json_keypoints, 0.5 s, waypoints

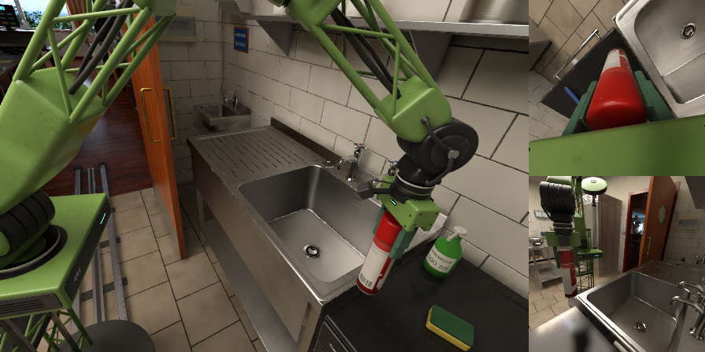R 871 -235 236, 0 0 -100, 11 99 0, 56. Base. Camera 500 -537 622, 23 82 -52, 97 -23 7
{"arm": {"points": [871.3, -235.0, 355.6, 867.1, -273.1, 235.7, 875.6, -197.6, 235.5]}, "base": [0.0, 0.0, 0.000]}

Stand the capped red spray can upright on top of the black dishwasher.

{"arm": {"points": [952.0, -254.1, 325.6, 948.4, -287.4, 205.7, 955.8, -221.5, 205.5]}, "base": [0.1, -0.2, 0.000]}
